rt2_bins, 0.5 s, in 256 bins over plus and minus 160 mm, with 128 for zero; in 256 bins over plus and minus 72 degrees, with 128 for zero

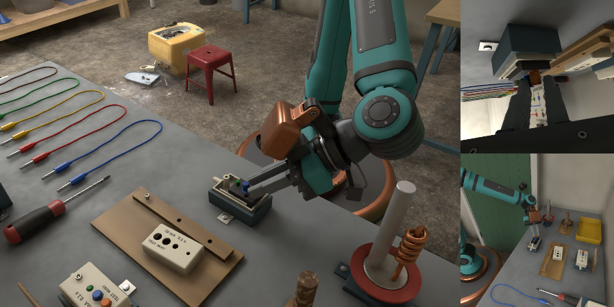R 618 -32 68, 25 -78 -58, 95 31 0, 17. Camera 1032 87 497, -71 -29 -64, -36 93 -1

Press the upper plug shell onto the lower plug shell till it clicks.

0 151 112 155 149 130 118 217
